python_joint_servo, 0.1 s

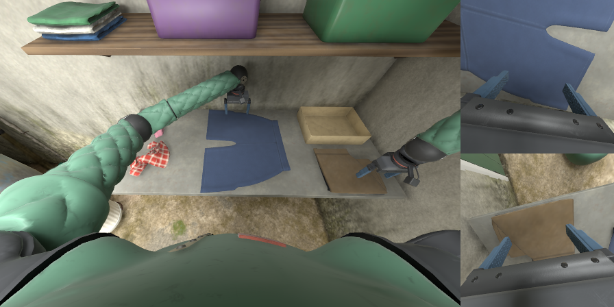R joints -38 144 -34 127 9 0 124, 430 -612 982, 5 -1 -100, 2 100 -1, 110. L joints 62 17 -68 84 61 -99 59, 835 -41 981, 0 0 -100, 0 100 0, 110. Torso joints 824. Base. Head 0 55. Camera 137 -5 1572, 57 0 -82, 0 -100 0
right.servo_j([-0.662, 2.519, -0.597, 2.224, 0.164, -0.006, 2.159])
right.gripper.move(0.110)
left.servo_j([1.080, 0.301, -1.184, 1.463, 1.069, -1.720, 1.029])
left.gripper.move(0.110)
torso.move(0.824)
base.move(0.000, 0.000, 0.000)
head.move(0.000, 0.960)

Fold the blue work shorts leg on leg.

right.servo_j([-0.628, 2.486, -0.604, 2.224, 0.166, -0.046, 2.157])
head.move(0.003, 0.959)
